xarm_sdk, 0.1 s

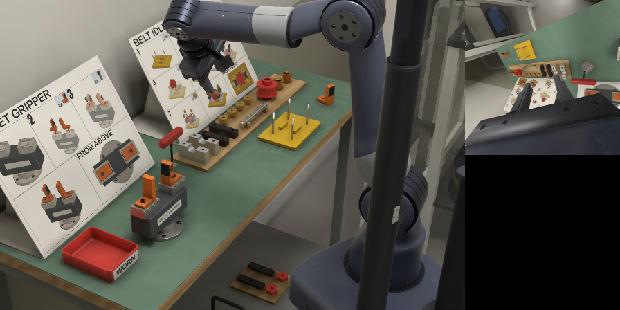R 504 126 1191, 29 -49 -82, -35 75 -56, 46. Base. Camera -770 936 1934, 70 -47 -53, -56 -83 1
arm.set_servo_cartesian([503.6, 126.4, 1190.8, -145.6, 2.4, -153.0])
arm.set_gripper_position(356)
base.move(0.0, 0.0, 0.0)

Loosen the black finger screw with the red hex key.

arm.set_servo_cartesian([526.0, 148.3, 1167.2, -156.0, 10.5, -174.4])
base.move(0.0, -0.1, 0.0)
